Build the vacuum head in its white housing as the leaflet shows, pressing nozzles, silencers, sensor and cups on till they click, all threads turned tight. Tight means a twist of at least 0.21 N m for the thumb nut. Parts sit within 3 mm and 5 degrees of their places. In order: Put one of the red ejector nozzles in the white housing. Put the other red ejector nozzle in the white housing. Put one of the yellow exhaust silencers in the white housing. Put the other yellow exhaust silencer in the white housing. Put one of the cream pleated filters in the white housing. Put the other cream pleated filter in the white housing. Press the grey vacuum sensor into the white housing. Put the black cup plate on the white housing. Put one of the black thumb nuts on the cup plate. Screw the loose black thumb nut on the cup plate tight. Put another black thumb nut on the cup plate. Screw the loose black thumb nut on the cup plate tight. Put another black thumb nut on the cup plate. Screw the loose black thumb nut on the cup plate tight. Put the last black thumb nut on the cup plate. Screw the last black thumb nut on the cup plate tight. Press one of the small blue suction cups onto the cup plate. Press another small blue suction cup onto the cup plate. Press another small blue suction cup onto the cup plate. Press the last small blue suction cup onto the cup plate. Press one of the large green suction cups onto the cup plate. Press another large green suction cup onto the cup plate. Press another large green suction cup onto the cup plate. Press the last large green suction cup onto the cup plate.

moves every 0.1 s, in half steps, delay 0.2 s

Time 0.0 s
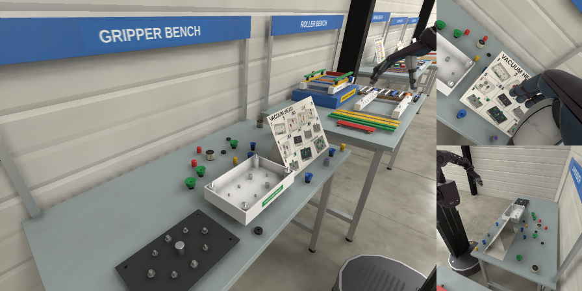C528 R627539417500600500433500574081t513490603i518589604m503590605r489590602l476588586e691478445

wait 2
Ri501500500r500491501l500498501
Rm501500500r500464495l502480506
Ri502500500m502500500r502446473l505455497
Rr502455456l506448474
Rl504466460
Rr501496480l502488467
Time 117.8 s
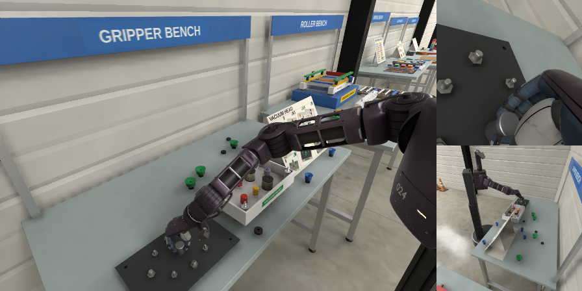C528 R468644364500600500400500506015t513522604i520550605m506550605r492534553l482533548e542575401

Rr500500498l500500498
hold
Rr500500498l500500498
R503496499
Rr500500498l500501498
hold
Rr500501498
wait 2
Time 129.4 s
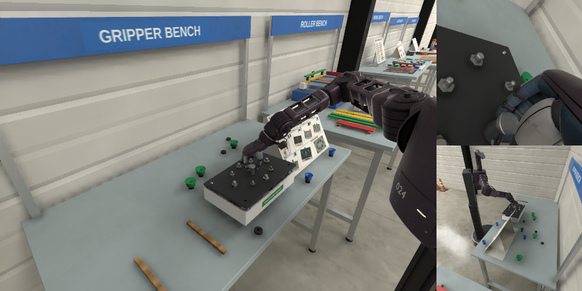C528 R529619431500600500400500502015t513523604i520550605m504550605r491536547l483532546e613548445

R501500492
R505498491
R507496494
R505496498
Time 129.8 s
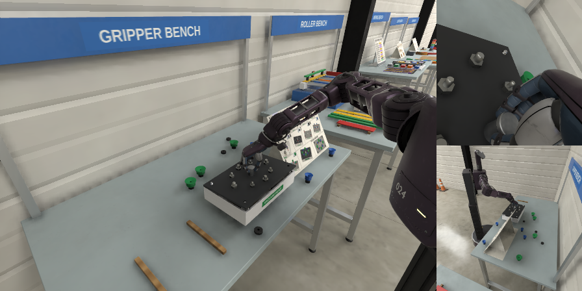C528 R529620430500600500400500502015t513523604i520550605m504550606r491536547l483532546e612549445

R503498499
R501500498
R500502496
R500504496
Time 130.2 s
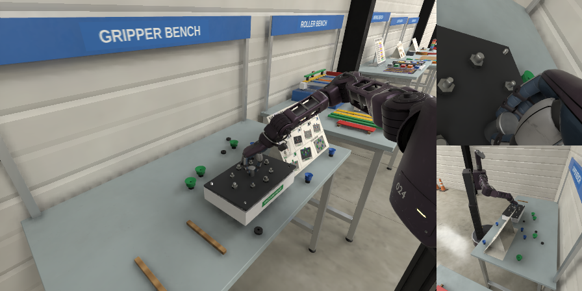C528 R529621430500600500400500502015t513523604i520550605m504550606r491536547l483532546e612549445

R500504496
R501506496
R501504496
hold
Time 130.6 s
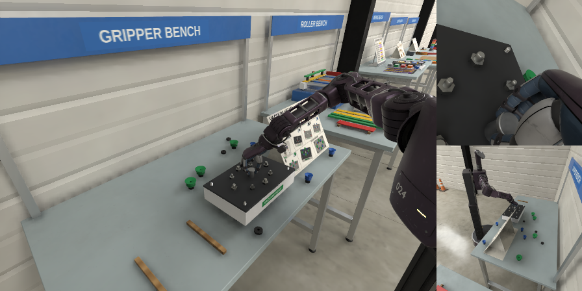C528 R529623430500600500400500502015t513522604i520549605m504550605r491536547l483532546e611549445

R501494498
hold
hold
hold
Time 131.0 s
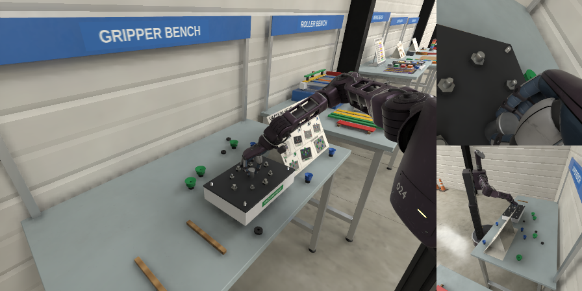C528 R529623430500600500400500502015t513522604i520549605m504550605r491536547l483532546e611549445

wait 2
R501500496t500510497i499494498m500495498
R501502496t500502500i500499500m500499500
R501500496t500499500i500502500m500502500
R501496496t500497500i500504500m500504500
R501480498t500494500i500509500m500509500r500500501
R501462498500502500500t500489500i499514500m500514500l500500502
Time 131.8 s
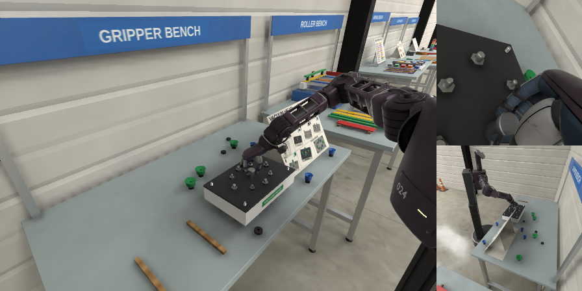C528 R529623430500600500400500502017t513521605i521550606m504551606r491536547l483532546e611549445

R501452498t500489500i500512500m501511500r500498505l500500503
R501454498t500497500i499506500m501506500r500499503l500500502
R499472497t500502500m501500500
R499490497t500504500r500500502l500501501
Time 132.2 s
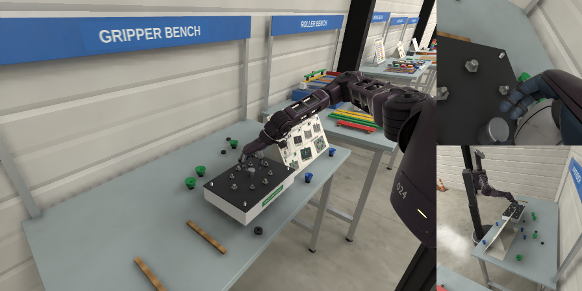C528 R529616430500600500400500503039t512512605i520563605m504564606r491535549l482532547e613548445

Rt500503500
hold
Rr500500502l500500501
hold
Rr500500502
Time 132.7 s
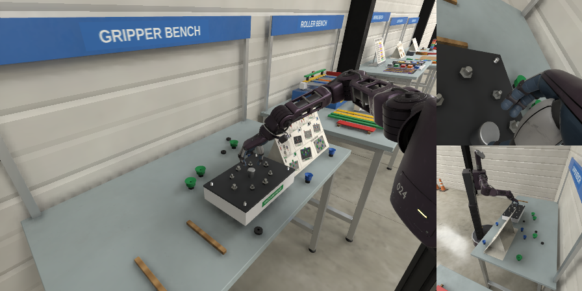C528 R529613430500600500400500503037t513514605i520564606m505564606r491534554l482532549e614547445

R498500499
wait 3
Ri500501500
Rt500494501i499507501m499492496
Rt500486501i496516501m499480483
Rt500479499i495521499m500474467
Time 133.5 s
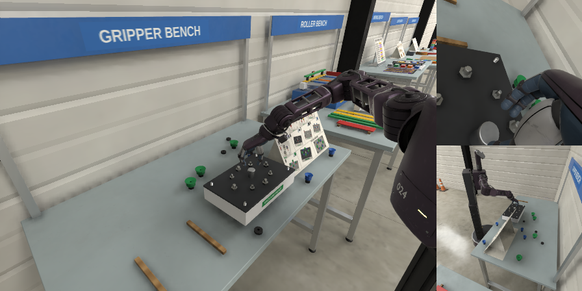C528 R529613431500600500400500503038t513513605i520566606m505562605r491534555l482532550e614547445

Rt500481498i494517497m501481463
Rm501492477
Rm501499489
Rm500500496
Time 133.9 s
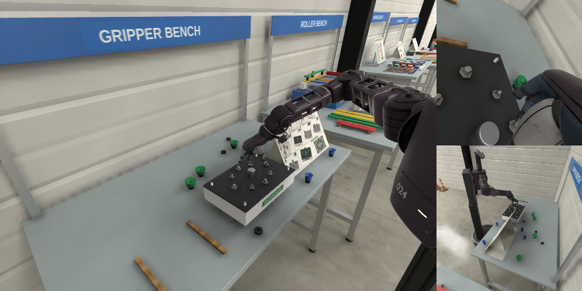C528 R529613431500600500400500503056t513493604i514586605m505537570r491534555l482532550e614547445

Rm500500497
hold
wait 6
R502500505501506498500t500503501i500499500
R506498513501514498500t500516501i500488500
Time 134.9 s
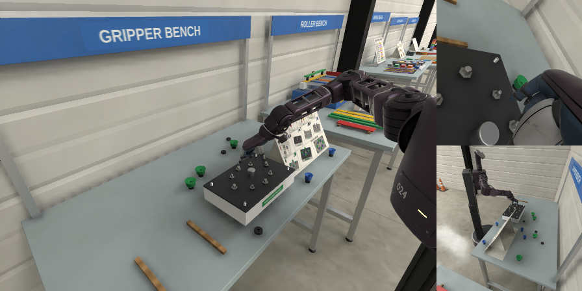C528 R529613431500600500400500503059t512490603i513585605m505536563r491534555l482532550e614547445

R511498521500520500500t500515501i500489500
R512500526500524500500t500512500
R512500524500522500500t500502500i500501500
R508500518500516500500t500507500i500493500m500500499l501501500
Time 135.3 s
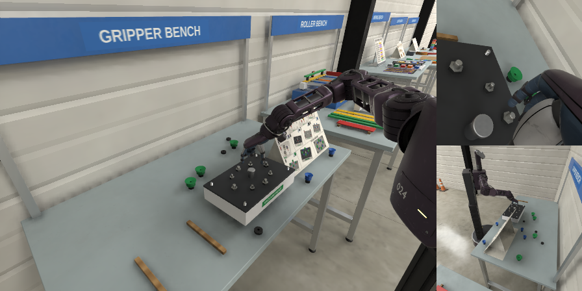C528 R530613434500600500401500513039t513504605i513574606m505536563r491534555l482532550e615547445

R503500510500510500500t500503500i500496500
Rt500509500i500492500
Rt500500499i500501500
R501498498t500507499i500492499
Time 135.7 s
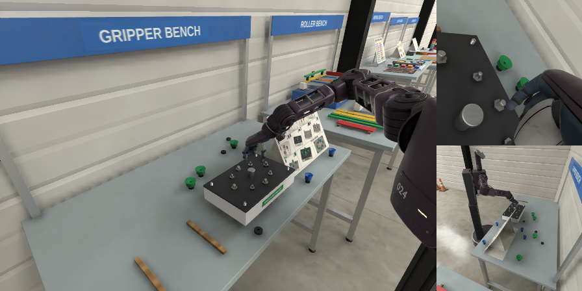C528 R532613438500600499403500524032t513509605i513569606m505536562r491534555l482533550e617546445

Rt500497500i500502500m500500501
B500498502
Ri500505500 B499492507
B499483514
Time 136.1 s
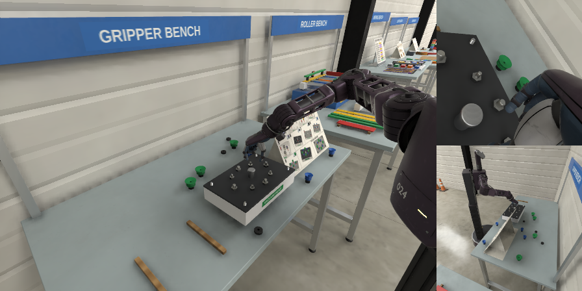C528 R532613438500600500403500524027t513512604i513566605m505536562r491534555l482533550e617546445

B498475522
B498467529
B498460535
B498453540
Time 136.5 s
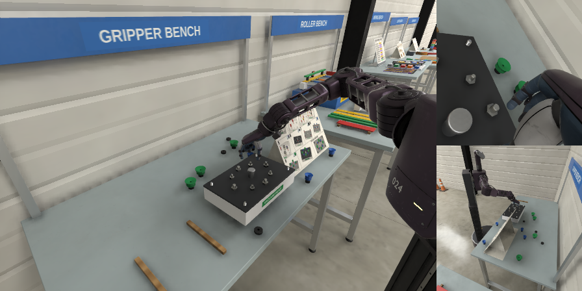C528 R528613441500600500402500519032t513509605i513570605m505536563r491534555l482533550e613546451

B498449545
B498447547
B497445549
B497444549
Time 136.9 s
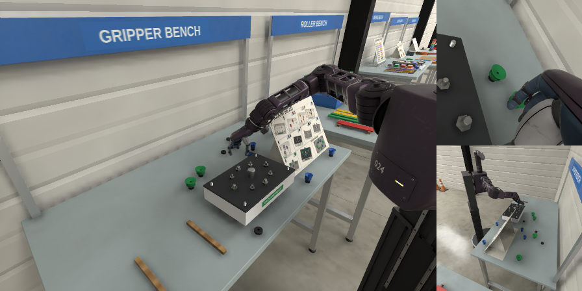C528 R515613451500600500400500504032t513509605i513570605m505536563r491534555l482533550e597546474

B498444548
B498446547
B498451543
B498457538
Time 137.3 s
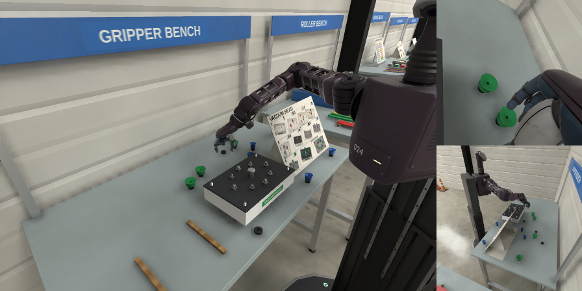C528 R503613458500600500400500491032t513509605i513570605m505536563r491534555l482533550e583546489

B498462534
B498469528
B498477520
B499486512
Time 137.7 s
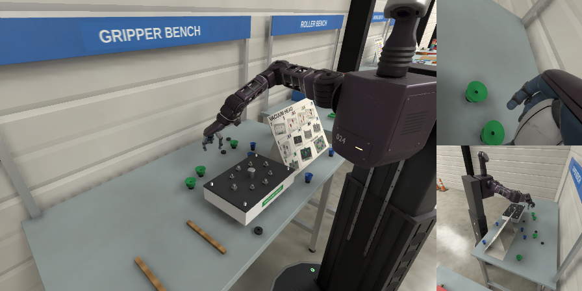C528 R490613462500600500402500479032t513509605i513570605m505536563r491534555l482533550e564546505

hold
hold
hold
hold
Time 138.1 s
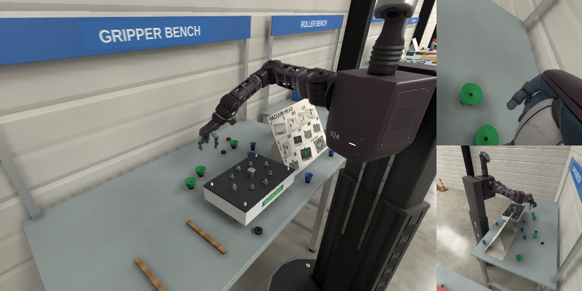C528 R488613463501600500403500477032t513509605i513570605m505536563r491534555l482533550e560546507

hold
hold
hold
hold
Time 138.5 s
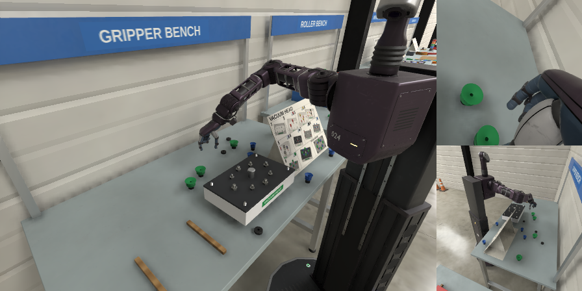C528 R488613463501600500403500477032t513509605i513570605m505536563r491534555l482533550e560546507

R505502512500510500500
R509504527501522501500
R511506542501530501500
R513506547500536500500
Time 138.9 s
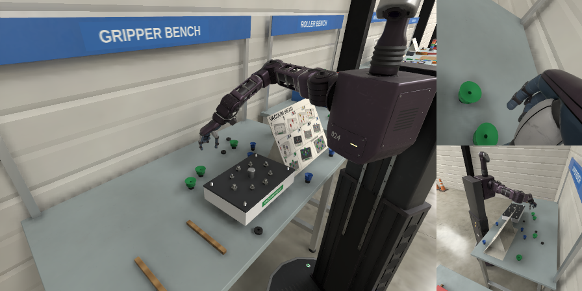C528 R488613465501600500402500482032t513509605i513570605m505536563r491534555l482533550e561546507

R514508552500540500500
R513510553500542500500
R514510555500542500500
R514512555500540500500
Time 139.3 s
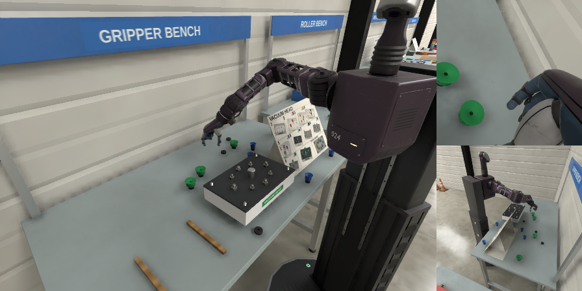C528 R491615477500600500401500512032t513509605i513570605m505536563r491534555l482533550e566545509

R514514555503540500500
R513518553503540500500
R514524552500542500500
R514528552500542500500
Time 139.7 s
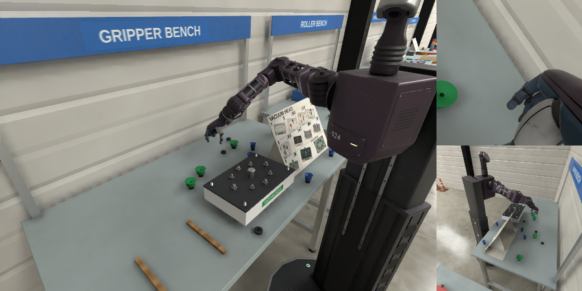C528 R494618487500600500407500537032t513509605i513570605m505536563r491534555l482533550e568544510

R514530552501540499500
R514530552501540499500
R516532550500542500500
R517532549501542501500
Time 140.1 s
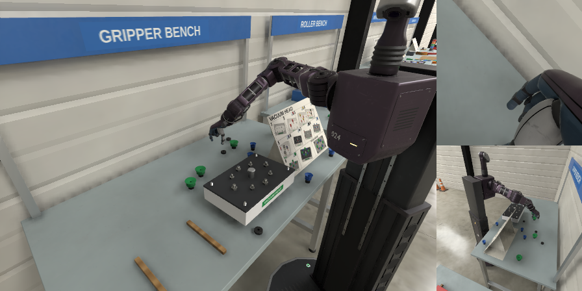C528 R497624498500600500422500562032t513509605i513570605m505536563r491534555l482533550e568544509

R517532549503540500500
R517530549501540499500
R517530549500540500500
R516530548500540500500
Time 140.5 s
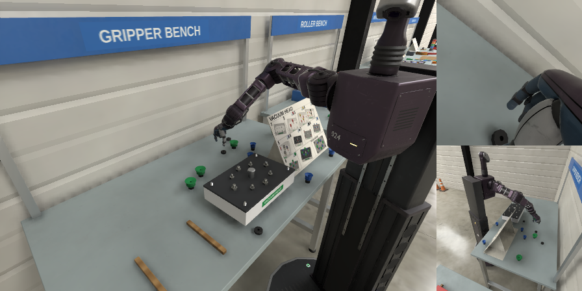C528 R500631509500600500444500583032t513509605i513570605m505536563r491534555l482533550e565546509

R513526542500534500500
R511520530501526499500
R506510516503516500500
hold
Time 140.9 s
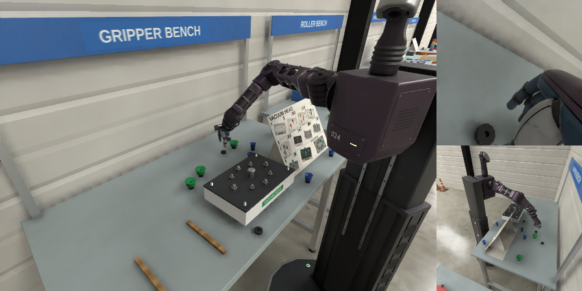C528 R503637519500600499467501594032t513509605i513570605m505536563r491534555l482533550e562547508

R501498499500500500500
hold
hold
R501526499t500506500i500495500
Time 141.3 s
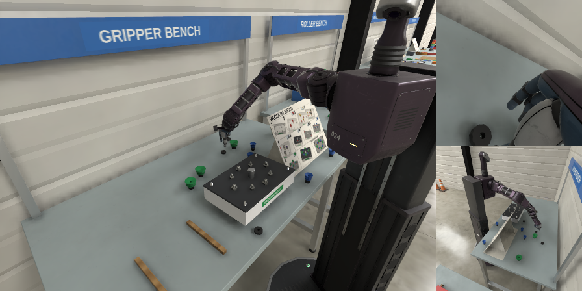C528 R504638520500600500471500596032t513509605i513570605m505536563r491534555l482533550e561548507

R503552500
R503562500i500495500
R501552499t500505500i500495500
R501536499i500495500
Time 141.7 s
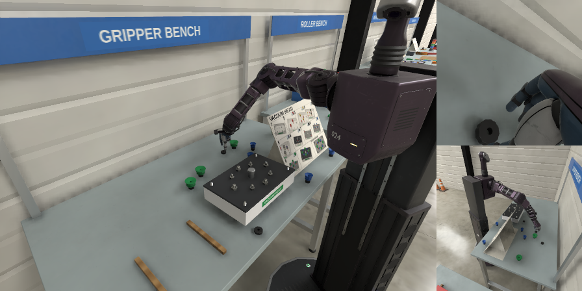C528 R504646521500600500471500596025t513514605i513565605m505536563r491534555l482533550e556551505

R501520499t500504500i500495500
R500506497t500505500i500495500
R500500497t500505500i500495500
Rt500505500i500495500
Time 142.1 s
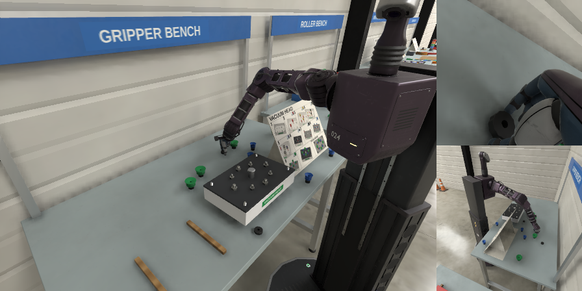C528 R504652521500600500471500596018t513518605i513560605m505536563r491534555l482533550e553554504

Rt500503500i500499500
Rt500505499i500496499m500500499
Rt501509498i501491498m500500498r500500498l500500498
Rt501512496i502487496m500500497
R499484496500498500500m500500497r500500498
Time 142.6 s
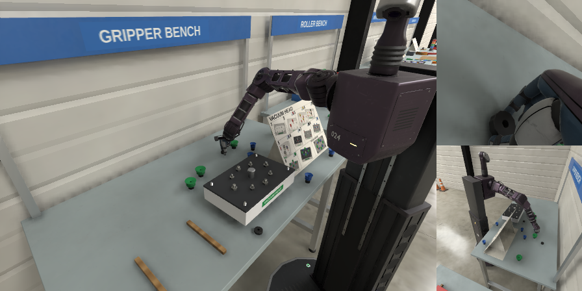C528 R504652520500600500471500596014t513521605i513558606m505536563r491534555l482533550e553554504

R499460490500494500500t501513497i502487497m500500497r500500498l500500498
R494438476500486500500i501488497m500500497r500500498
R491428460500474500500r500500498l501500498
R486430445500466500500m500500497r500500498l501501498
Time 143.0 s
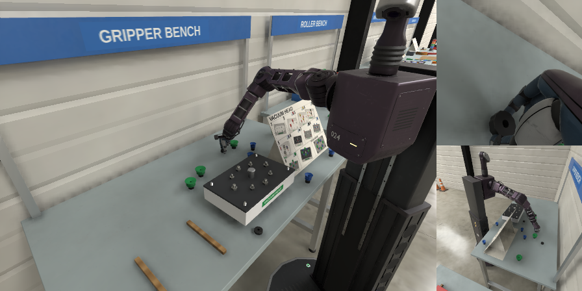C528 R504648520500600500470500595013t513521604i513557605m505537559r492534553l482533548e555552505

R485436441500460500500
R485442438500460500500m500500497r500500498l500500498
R485444438500460500500
R486448437500460500500m500501498r500501498l500500498
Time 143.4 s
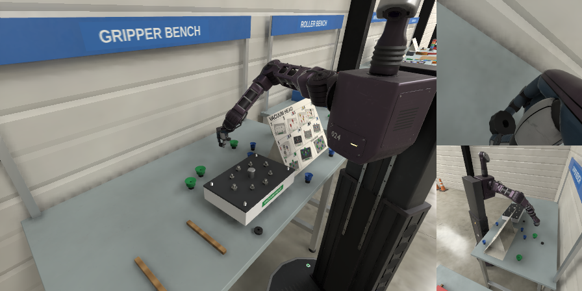C528 R502634510500600500449500586013t513522605i513557605m505537556r492534550l483534545e563546508

R489450437500462500500e526502508
R491454433500462500500e522506507
R492460432499460499500e514504504
R494470430499460499500r500501499l500501500
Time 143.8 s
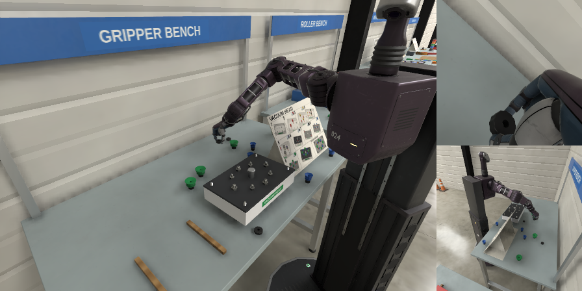C528 R498622496500600501425499566013t513522605i512557605m505538553r492535548l482534543e569545510

R494478430499462501500
R495486429499460501500
R495490429500460500500
R495494429500460500500
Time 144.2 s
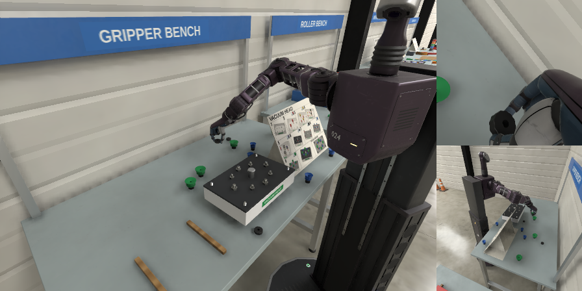C528 R497616482500600500409500542013t513522605i512557605m505538553r492536547l482535543e568545510

R492496429499462499500
R495496429499462499500
R495496429500462500500
R495494429499460501500
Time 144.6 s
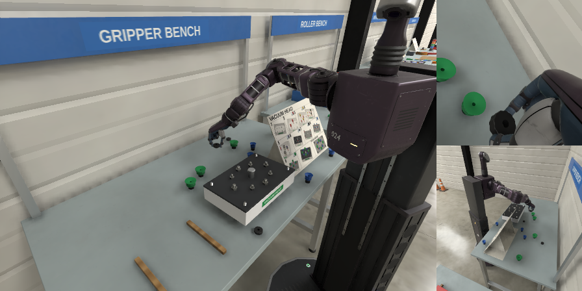C528 R496615469500600500402500518013t513522605i512557605m505538553r492536547l482535543e565545509

R495494432500460500500
R495496432500462500500
R495496429500462500500
R495496429499460499500
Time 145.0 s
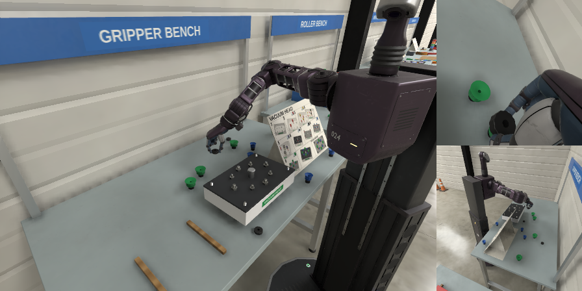C528 R495614455500600500400500490013t513522605i512557605m505538553r492536547l482535543e559547507

R494494430500460500500
R495494429499462501500
R495496429499462501500
R495496432500462500500
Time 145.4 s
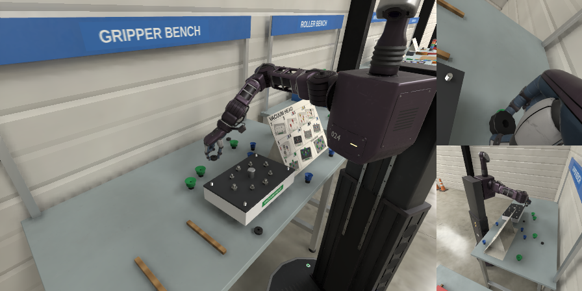C528 R494613441500600501407500463013t513522605i512557605m505538553r492536547l482535543e551550503

R495494432500462500500
R496494436500464500500t500513497i502487497e459502472
R497496446500470500500
R498498464500480500500
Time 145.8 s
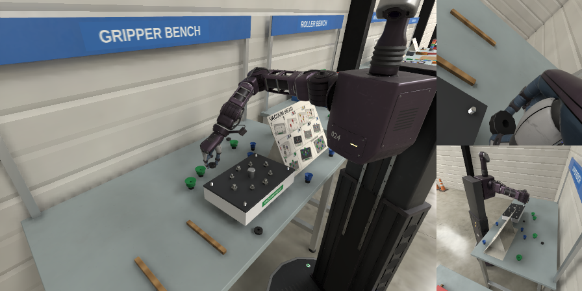C528 R492612427500600500421500439013t513522605i512557605m505538553r492536547l482535543e543552498

R501500483
R502498496
hold
hold
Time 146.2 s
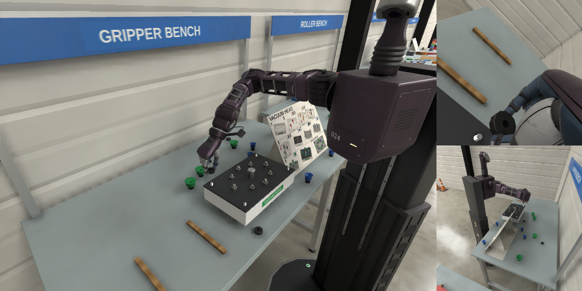C528 R492612419500600501431500427013t512522605i513557606m505538553r492536547l482535543e537552494

R500522500
R500544500
R500550500
R500542497
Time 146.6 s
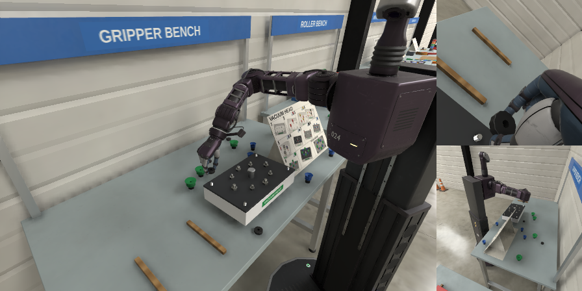C528 R491613419500600500431500427013t512522605i513557606m505538553r492536547l482535543e537553494

R501530499
R503518497
R501512499
R501510499
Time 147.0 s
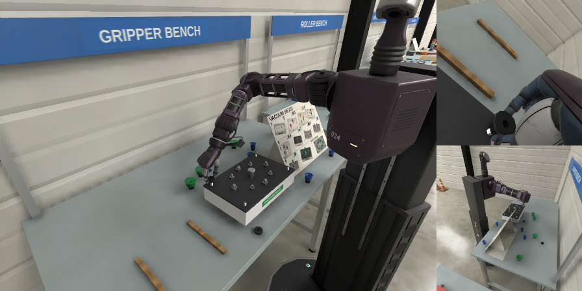C528 R491623419500600500431500427013t512522605i513557606m505538553r492536547l482535543e536556492

R500508497
R500502497
hold
hold
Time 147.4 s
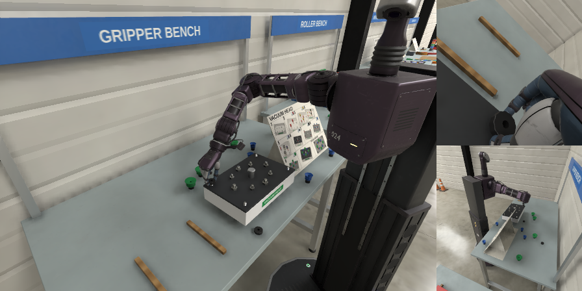C528 R491624419500600500431500427013t512521605i513556605m505538553r492536547l482535543e536557492

Rt501507499i501494499
Rt500501500i500500501
Rt500498500i500502500
Rt500496500i500504500
Rt500493499i500508499m500499502r500500501l500500501
Rt501494499m500500505r500499504l500499503
Rt501497500i500504500m500499506r500499503
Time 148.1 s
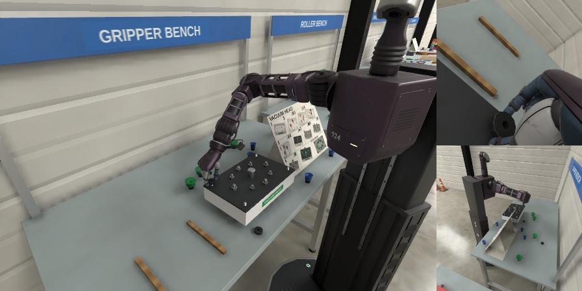C528 R491624419500600500431500427018t512518605i513559606m505538553r492536547l482535543e536557492

Rt501500500m500499506r500498505l500498504
R506500503m500500504r500499504l500500503
R515500511i500499500m500500503r500499504
R516500523r500500502l500500501
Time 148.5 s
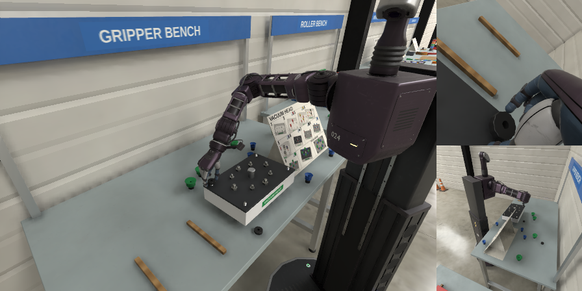C528 R491624419500600500431500427024t513514605i513565606m505536560r492534552l482533547e535557492

R507500537l500500501
R503502543500500500500r500500501l501499502
R514502539i500492499
R526502520i501490499
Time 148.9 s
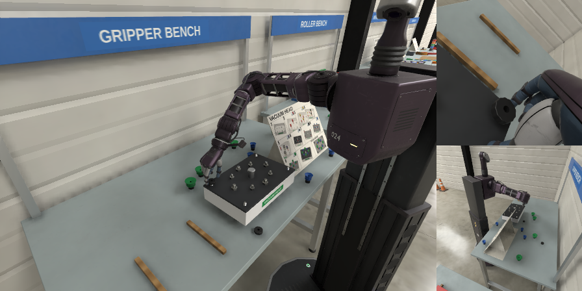C528 R493625424500600500431500427027t513514605i512572606m505536562r492534555l482533549e539556495

R533500495i501490499
R531498472i502492499
R525500453i502496500
R508500447i501502501
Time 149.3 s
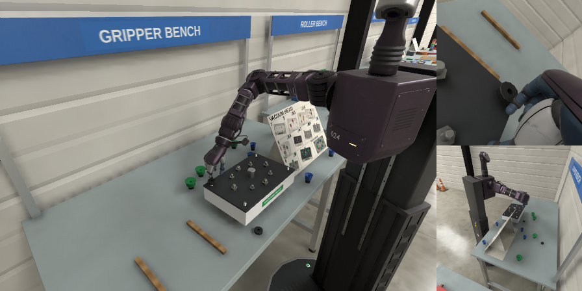C528 R497625428500600500431500428022t513514605i512560604m506536562r492534556l482533550e543554498

R489502456i500508502
R476504479i499510502
R469502504i499510501
R472500525i499507501
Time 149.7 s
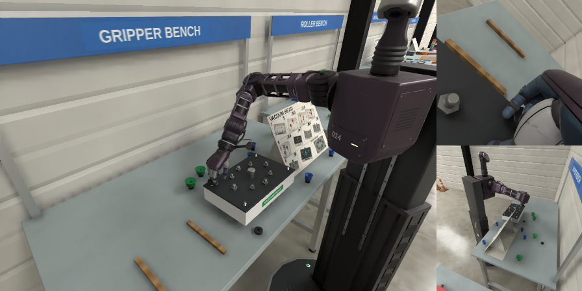C528 R498625420500600500431500427020t513514605i514558605m506536562r492534556l482533550e539557495

R479500543i498505500
R495502545i498499500
R512502537i499493500
R525500518i500491500
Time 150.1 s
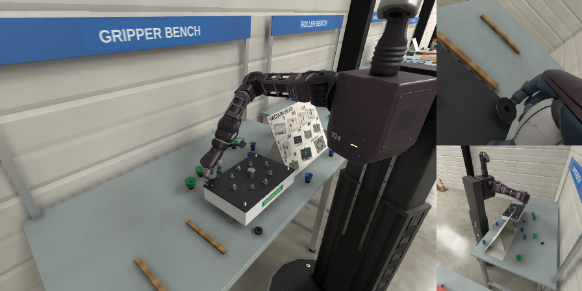C528 R493625425500600500432500427028t513514605i513573606m506536562r492534556l482533550e539556495

R533498495i501491499
R531500472i501492499
R525500450i502495499
R510500445
